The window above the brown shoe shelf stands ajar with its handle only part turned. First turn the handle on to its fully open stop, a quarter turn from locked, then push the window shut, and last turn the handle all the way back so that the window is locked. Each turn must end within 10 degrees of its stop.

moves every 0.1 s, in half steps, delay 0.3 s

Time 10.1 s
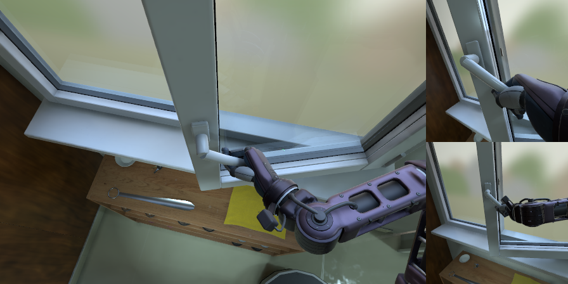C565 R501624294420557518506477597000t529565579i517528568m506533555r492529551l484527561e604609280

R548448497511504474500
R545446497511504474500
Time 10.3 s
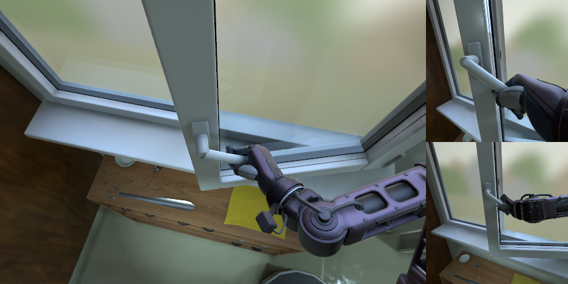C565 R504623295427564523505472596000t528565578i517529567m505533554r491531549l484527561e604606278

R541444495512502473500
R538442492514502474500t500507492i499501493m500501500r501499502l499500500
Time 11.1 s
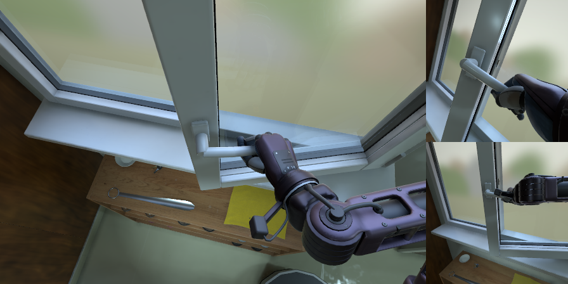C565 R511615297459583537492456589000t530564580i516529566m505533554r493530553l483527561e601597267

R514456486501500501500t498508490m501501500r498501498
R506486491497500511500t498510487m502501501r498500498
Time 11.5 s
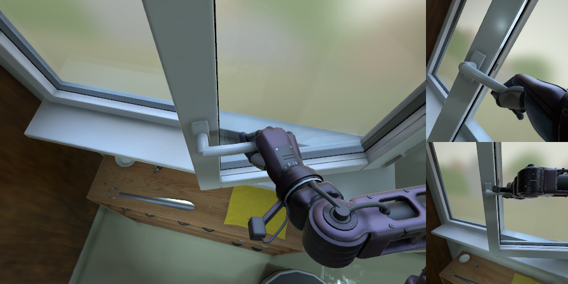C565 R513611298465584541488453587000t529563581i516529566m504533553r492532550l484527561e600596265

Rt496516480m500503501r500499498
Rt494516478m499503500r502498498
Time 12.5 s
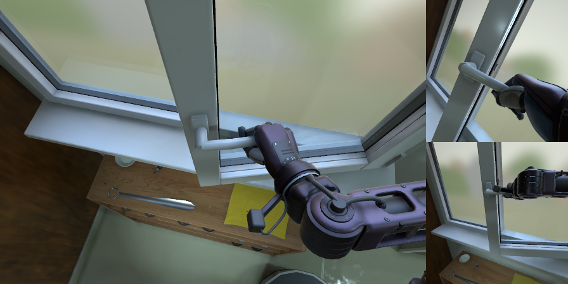C565 R511612303463583541492453588000t529564580i516529565m505534554r492532549l483527561e597597268

R498502559500520503500t498511486m501501501
R499500558500520503500t496512485m501502501r501498498
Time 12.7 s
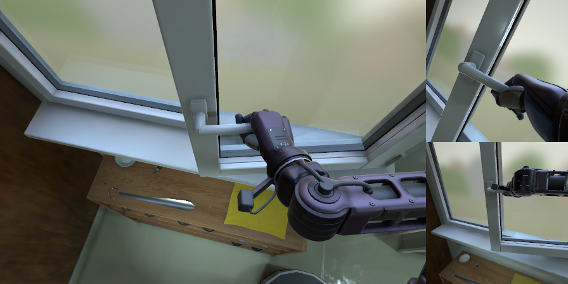C565 R511612310466584543498454589000t531564579i516529565m504532553r491532550l483527561e594598268

R501500557500518503500
R502504555500516503500
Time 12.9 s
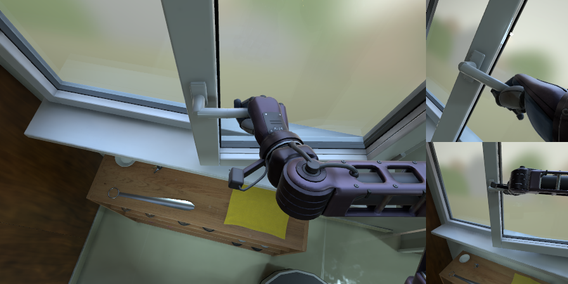C565 R510612317469583545504454588000t531565578i516529565m504532553r491533550l483527561e590599269

R503504548500516503500t497506491r501500500
R505504538500514503500t496506491
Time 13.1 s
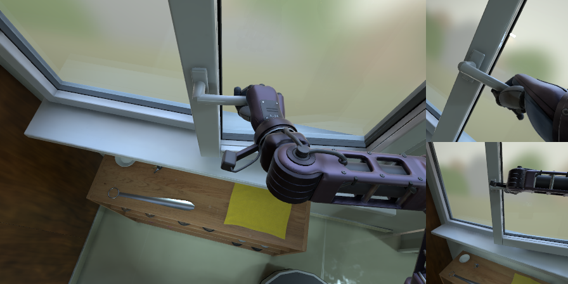C565 R510612323471584547509454588000t530566578i516529565m505534554r491531549l483527561e587600270

R503504528500510503500t495506491m499501499r501501500
R503504523500508503500t494507490
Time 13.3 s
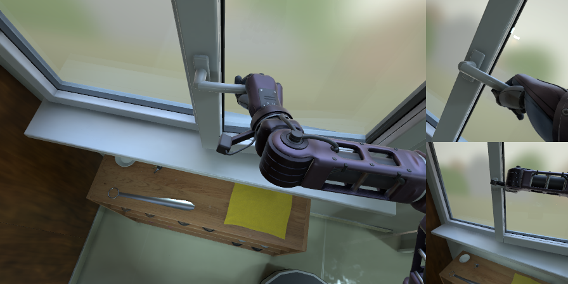C565 R511613328474584548513454588000t530566578i516529565m505534554r492531549l483527561e585601271

R503504517501508501500t494508489r499500499
R503504511t494508488
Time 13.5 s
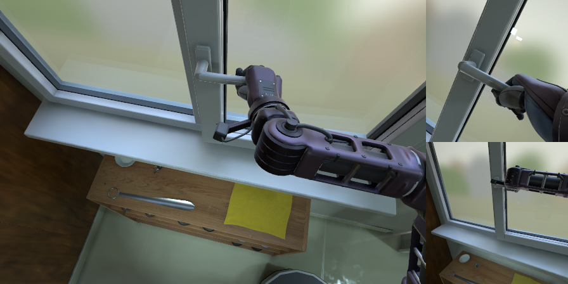C565 R511613332475584549516454587000t530565578i516529565m505534554r492532550l484527561e583602271

R503504508500504503500
R501504507t499504495m501500501r500499499
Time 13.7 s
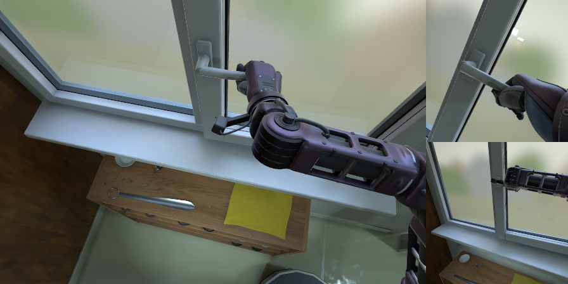C565 R511613334477584549518454587000t529565578i516529565m504534553r492532550l484527561e581603272

R501504507500504503500m502500501
R501504507t498507490r500498499
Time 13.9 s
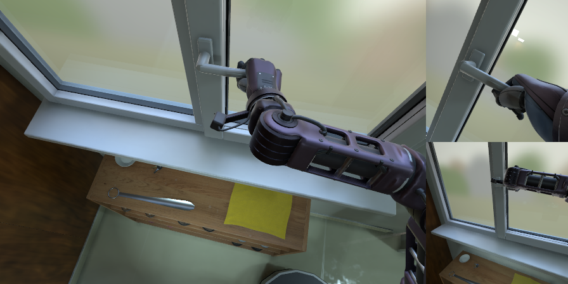C565 R512613335477584550519454587000t529565578i516529565m504534553r491532549l484527561e581603272

R503504506t497508489
R503506506t496509488
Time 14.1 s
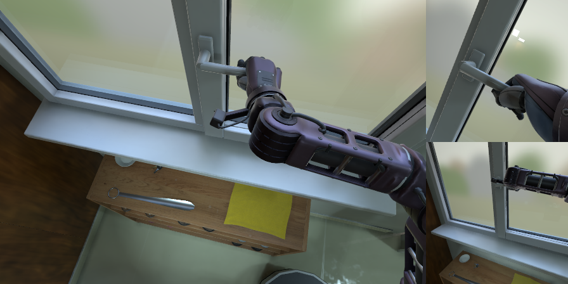C565 R512613336478584550520454586000t530565578i516529564m505534554r492532549l484527561e580603272

R503506506t495509487m499501499r501500499
R503506508
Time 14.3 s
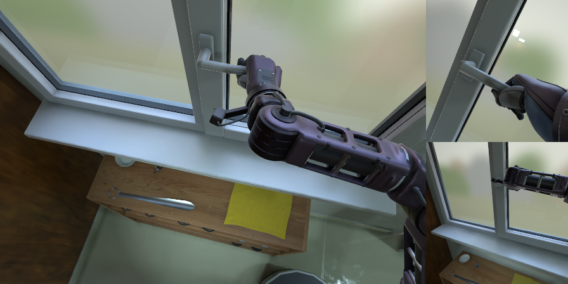C565 R512613337478584550520454586000t530565578i516529564m506533554r492531549l483527561e580603272

hold
hold
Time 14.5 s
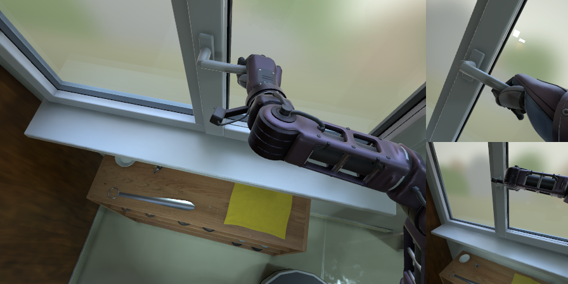C565 R512613337478584550520453586000t530566577i516529564m506534554r492531549l483527561e580604272

R500514511
R497522514499500504500
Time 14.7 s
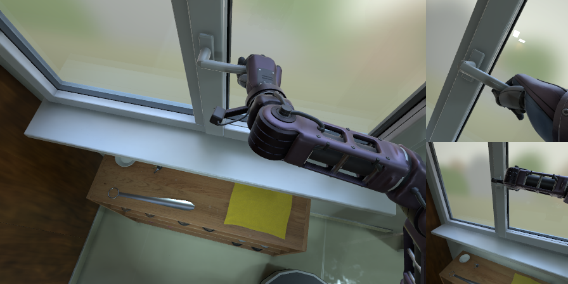C565 R512613337478583551520453586000t530566577i516529564m505534554r492531549l484527561e580604272

R492532517499498510500t498505494r499501500
R486544520496500518500t497507490r498502501
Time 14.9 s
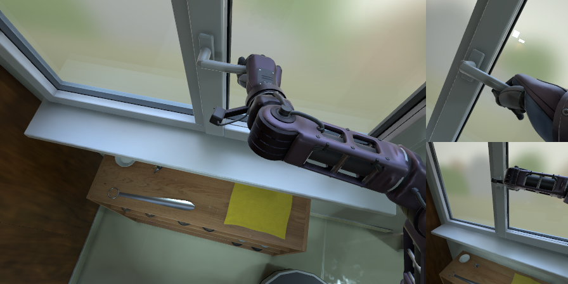C565 R512613337478583551520453586000t530566577i516529564m505533554r493531549l484527561e580604273

R479554521493500527500m499501500r498502501e510514518
R473558522495500534500t496507489e512514520
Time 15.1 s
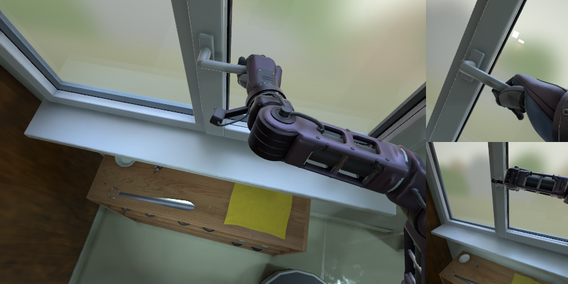C565 R512613337477582552521452585000t530566577i516529564m505534553r492531549l484527561e580604273

R468560522495498537500m499501501
R463560523495498537500t498505495r501498500
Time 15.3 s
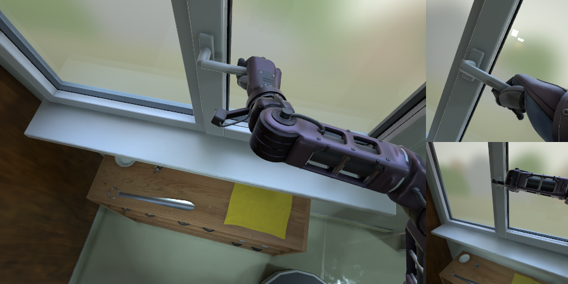C565 R511615337471581551525455586000t530566577i516529564m505534553r491533550l483527561e580605274

R459556522493498538500
R454556522495496540500
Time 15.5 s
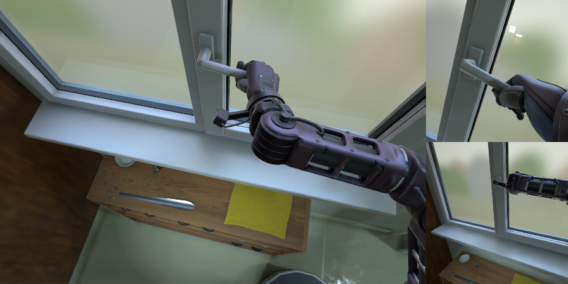C565 R509618337461577550530459586000t530567576i516529564m504534554r490533550l483527561e581606275

R451554519496494538500t498503496m502500498r500500499
R446550515496494535500m503500497
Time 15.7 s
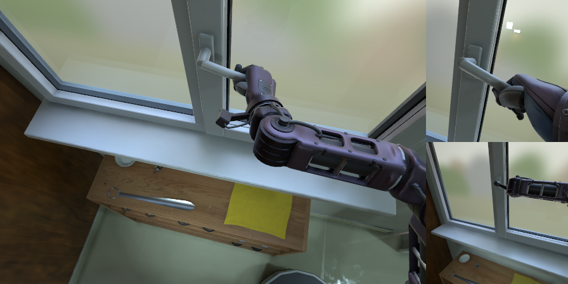C565 R507620337453573549535464587000t530567577i516529564m504534555r491532550l483527561e582607277

R442542505496494535500t497504495m503500497
R438540501498492537500t498503496
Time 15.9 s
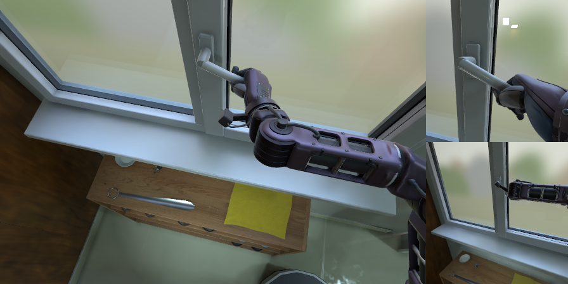C565 R504623339443567548538469587000t531567577i516529564m504534554r491531550l483527561e583609279

R434536499499492535500m500500498
R432532498499494535500m498500499e492534526
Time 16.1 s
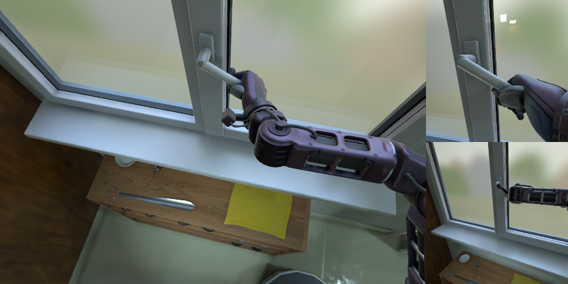C565 R502624339435560546539475588000t531567577i516529564m506534553r491532549l483527561e583611281

R432528495499494535500m496501500e489536526
R431524497500492534500m496502501
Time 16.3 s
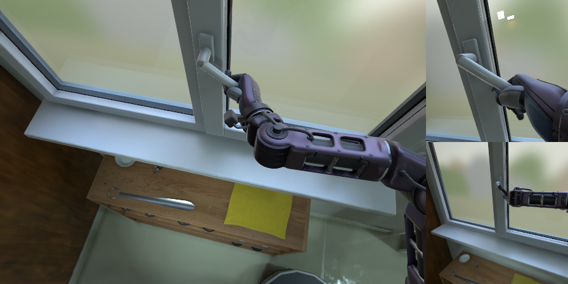C565 R498626339426551544540480590000t531566577i516529564m506533553r491532549l483527561e583613283

R428520497500492534500m497502502e483534517
R429516495502492533500m499501502e480540520
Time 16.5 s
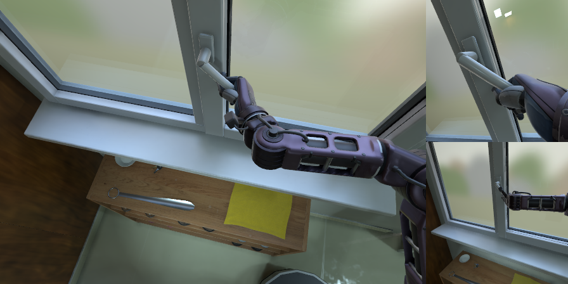C565 R495627339420542543540485590000t531567577i516529564m504533553r491532549l483527561e582617285

R429512495502492533500m502500501e479542519
R431508494502492533500t497504495m503499500e476546519
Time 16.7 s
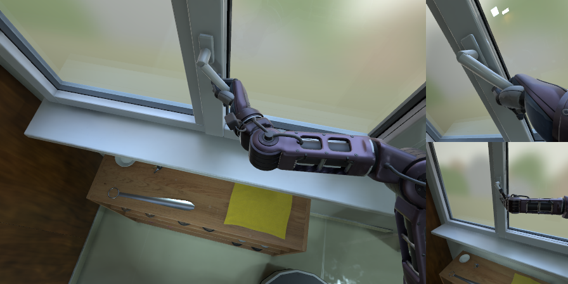C565 R491627340414532540539490592000t531567577i516529564m502535554r491532549l483527561e581620287

R433504494503492531500t496505492m502499499e476556521
R436500491505492527500t495505492e476566521
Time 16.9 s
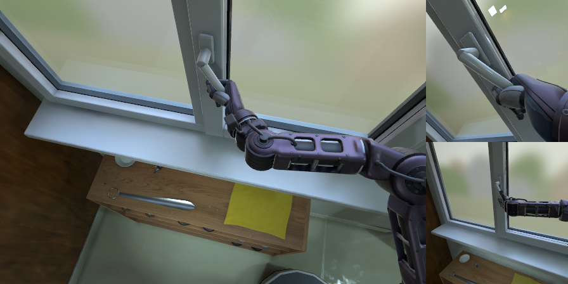C565 R487628340410522538537493593000t531567577i516529564m502535555r491532549l483527561e580624289

R440498489505492524500t494505492e475564517
R446498489503494520500t494505492e475554512
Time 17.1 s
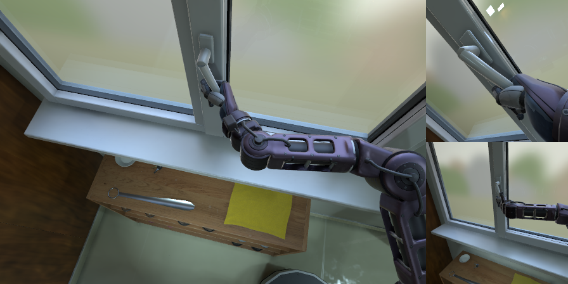C565 R484627340407512535535496594000t530567576i516529564m504534555r491532549l483527561e578630291

R450498488503496517500t495505492e477544506
R453498488502496513500e479534502
